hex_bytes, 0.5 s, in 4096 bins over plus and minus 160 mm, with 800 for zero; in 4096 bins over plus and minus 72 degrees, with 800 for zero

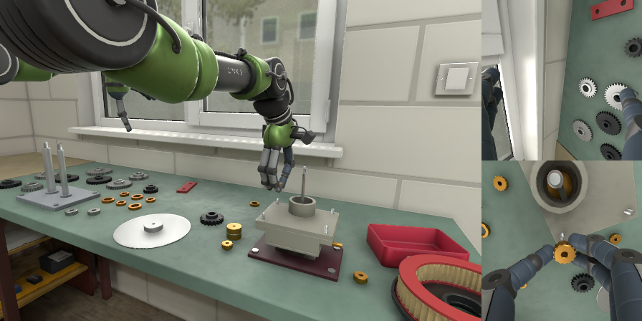R 89 176 581, 0 100 0, -67 0 -75, 15, tips 0 -16 145, 12 16 146, -12 17 146. L -347 27 915, 28 72 63, -32 69 -65, 126, tips 0 75 145, 12 -74 147, -12 -74 147. Base. Camera 315, 0 21 98, 100 -2 0

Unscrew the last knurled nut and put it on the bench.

50AA92A1B8047F77ABFF1800800800800800800800800800800800800800800800000800800800800800800800800800800800800
